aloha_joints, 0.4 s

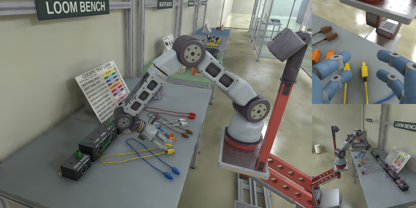R joints -31 47 96 -3 92 -92, 622 189 81, -67 -47 -57, -57 82 0, 41, tips 18 -28 147, 18 29 147, -18 29 146, -18 -29 147. Torso joints 415. Base. Camera 421 1015 679, 27 -86 -44, -94 -33 4
[-0.540, 0.828, 1.672, -0.054, 1.601, -1.611, 0.33, 0.018, -0.028, 0.147, 0.018, 0.029, 0.147, -0.018, 0.029, 0.146, -0.018, -0.029, 0.147, 0.415, 0.000, 0.000, 0.000]

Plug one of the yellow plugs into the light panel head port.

[-0.563, 0.909, 1.658, -0.086, 1.536, -1.629, 0.15, 0.018, -0.018, 0.147, 0.018, 0.018, 0.147, -0.018, 0.018, 0.146, -0.018, -0.017, 0.147, 0.415, 0.000, 0.000, 0.000]
